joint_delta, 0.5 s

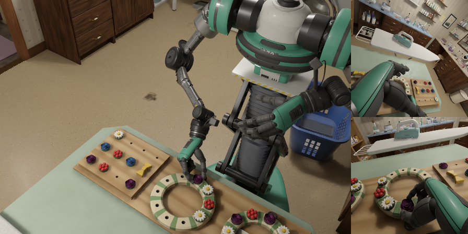R joints 16 34 -48 110 -8 -50 108, 483 -46 45, 34 60 -72, 88 -48 1, 17, tips 18 25 124, 17 68 125, 6 45 63, -10 42 56, -22 42 51. L joints 27 45 -10 132 71 -65 77, 431 76 375, -2 -90 -44, -99 -3 12, 96, tips 15 12 123, 21 -106 124, 4 -106 125, -13 -107 122, -28 -104 102. Torso joints 330. Camera 1141 282 1021, -61 -39 -69, -54 84 1

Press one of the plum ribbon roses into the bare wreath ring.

R500502500507510487494505t500497500i499503500m500499501r500500500l500500500 L500500501501500499501500
